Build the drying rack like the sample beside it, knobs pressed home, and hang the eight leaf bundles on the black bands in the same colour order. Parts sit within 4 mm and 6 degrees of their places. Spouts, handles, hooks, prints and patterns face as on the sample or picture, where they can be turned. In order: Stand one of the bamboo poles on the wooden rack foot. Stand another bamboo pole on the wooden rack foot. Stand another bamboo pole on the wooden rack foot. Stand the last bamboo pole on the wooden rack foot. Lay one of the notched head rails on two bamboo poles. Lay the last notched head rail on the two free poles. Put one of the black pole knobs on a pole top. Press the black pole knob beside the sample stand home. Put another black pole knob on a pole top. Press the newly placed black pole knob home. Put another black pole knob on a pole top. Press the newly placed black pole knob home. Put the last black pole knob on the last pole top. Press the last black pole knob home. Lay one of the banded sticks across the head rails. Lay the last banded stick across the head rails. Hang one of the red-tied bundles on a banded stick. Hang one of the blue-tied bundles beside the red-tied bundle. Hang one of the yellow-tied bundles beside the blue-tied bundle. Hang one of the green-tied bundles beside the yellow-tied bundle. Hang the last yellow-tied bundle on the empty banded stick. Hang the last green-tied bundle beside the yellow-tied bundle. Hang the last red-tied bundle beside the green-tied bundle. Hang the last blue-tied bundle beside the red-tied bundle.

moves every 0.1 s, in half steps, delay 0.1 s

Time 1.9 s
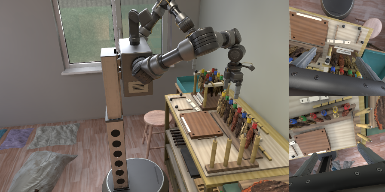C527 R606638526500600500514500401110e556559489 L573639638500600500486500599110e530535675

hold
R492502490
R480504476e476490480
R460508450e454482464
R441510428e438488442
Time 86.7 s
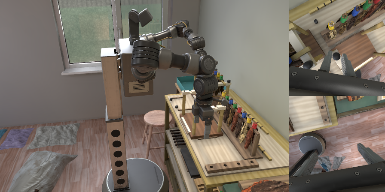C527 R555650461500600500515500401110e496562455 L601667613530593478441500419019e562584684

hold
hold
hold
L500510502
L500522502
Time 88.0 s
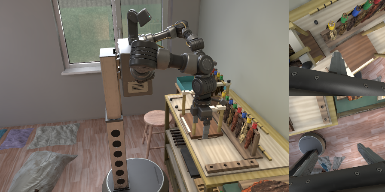C527 R554650461501600500515500401110e496562455 L601669613533592477441500419000e562585685

hold
L502528504
L500508502
L502490500
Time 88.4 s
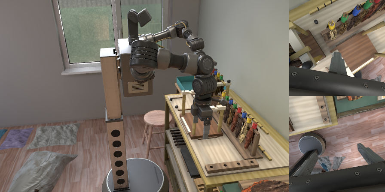C527 R554650461500600500515500401110e496562455 L601669614532592477441500419000e562585685

L498474504502500504540
L478468522504492506540
L456478544508484510540
L437488570512478518540
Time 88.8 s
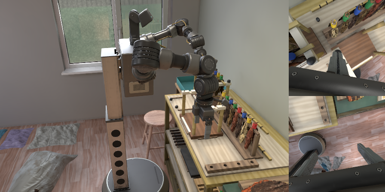C527 R555650461500600500515500401110e496562456 L599665616529594480444500417010e561581685

L425494591514470524528
L415498599512466528500e476476550
L411500601512466528500e474480556
L409500601510466530500e468478558
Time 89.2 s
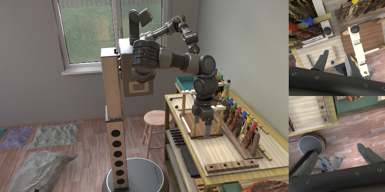C527 R555650461500600500515500401110e496562455 L583663634515599493463500407045e557576693

L407502599510466530500e462474560
L409512597508466532500e463488566
L411524595504466532500e465512574
L417544589502468530500
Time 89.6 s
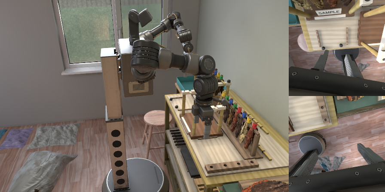C527 R555650461500600500515500401110e496562455 L564665654495600500486500401045e549572706

L423562583502470526500
L433582571502474524500
L444594554500478520500
L458608540498484514500
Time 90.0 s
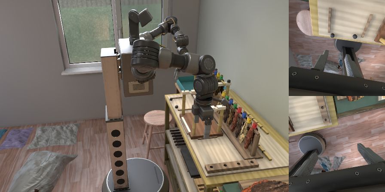C527 R555650461500600500515500401110e496562455 L549679670477597498507500400045e544583722

L470614530500490510500
L480616520500492506500
L488608512
L492586506500498500500
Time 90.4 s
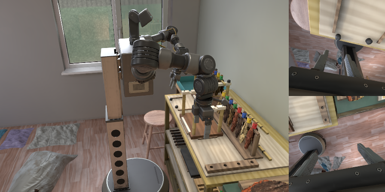C527 R555650461500600500515500401110e496562455 L543702676471596496515500401045e544602728

L496556502
L500528500
hold
hold
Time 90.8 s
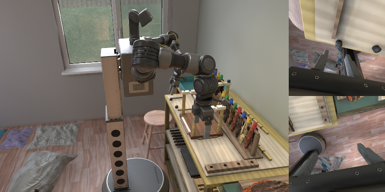C527 R555650461500600500515500401110e496562455 L542713677471595496515500401045e545613727

hold
hold
L500516498
L500534496
L500548496
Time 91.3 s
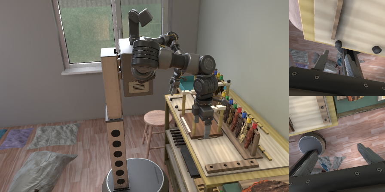C527 R555650461500600500515500401110e496562455 L542715676471596496515500401045e545614727

L500554498
L498548500
L498534500
L500516500
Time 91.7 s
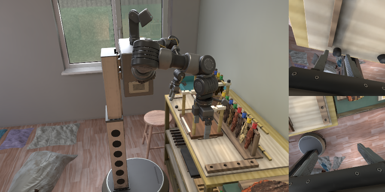C527 R555650461500600500515500401110e496562455 L542725676471595496515500401045e546621725

hold
hold
L500500500500500500460
L500500502500500500460
L500500502500500500460
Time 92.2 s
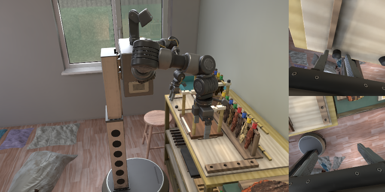C527 R555650461500600500515500401110e496562455 L542726676471596496515500401045e546623724

L500500500500500500463
hold
hold
hold
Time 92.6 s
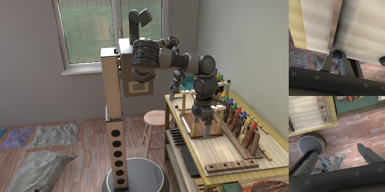C527 R555650461500600500515500401110e496562455 L542726676471596496515500401023e546623724

hold
L500476500e500478504
L500450500e496458512
L500416498e496436512
Re502500500 L500392492e494422512
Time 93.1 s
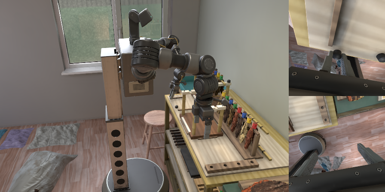C527 R555650461500600500515500401110e496562455 L542721676471596495515500401023e546619725

L504374486e496406506
L504370480
L506372470
L510376458
